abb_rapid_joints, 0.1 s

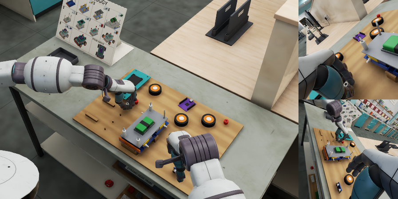R joints 146 72 -79 122 103 -73 9, 633 -250 989, 0 0 -100, 71 70 0, 85, tips 21 6 153, 34 110 155, 9 111 155. L joints 138 50 -97 105 67 -56 45, 849 156 808, 5 -2 -100, -94 32 -5, 2, tips 22 -46 153, 34 -68 155, 9 -68 154. Torso joints 196. Base. Camera 111 -545 1905, 54 42 -72, 61 -79 0
T_ROB_R: MoveAbsJ [146.4,72.4,-79.1,122.0,102.9,-72.5,8.6], vmax, fine, tool0;
T_ROB_R: g_MoveTo 84.6;
T_ROB_R: Set_thumb [21.4,5.6,153.2];
T_ROB_R: Set_index [33.8,110.4,154.5];
T_ROB_R: Set_middle [8.9,110.9,154.5];
T_ROB_L: MoveAbsJ [137.9,50.3,-96.9,105.4,67.3,-56.5,44.7], vmax, fine, tool0;
T_ROB_L: g_MoveTo 2.0;
T_ROB_L: Set_thumb [21.8,-45.7,153.0];
T_ROB_L: Set_index [33.6,-68.1,154.8];
T_ROB_L: Set_middle [8.9,-68.1,154.3];
Set_torso [196.2];
Set_base [0.0,0.0,0.0];

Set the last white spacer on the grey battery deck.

T_ROB_R: MoveAbsJ [146.3,72.4,-79.1,122.0,102.9,-72.5,8.6], vmax, fine, tool0;
T_ROB_R: g_MoveTo 84.4;
T_ROB_R: Set_thumb [21.5,5.8,153.2];
T_ROB_R: Set_index [33.8,111.1,154.5];
T_ROB_R: Set_middle [8.9,110.7,154.5];
T_ROB_L: MoveAbsJ [139.4,50.2,-97.1,105.3,68.8,-57.1,44.2], vmax, fine, tool0;
T_ROB_L: g_MoveTo 0.0;
T_ROB_L: Set_thumb [21.7,-52.3,151.1];
T_ROB_L: Set_index [32.8,-64.5,152.9];
T_ROB_L: Set_middle [8.7,-64.3,152.6];
Set_torso [197.1];
Set_base [0.0,-0.1,0.0];
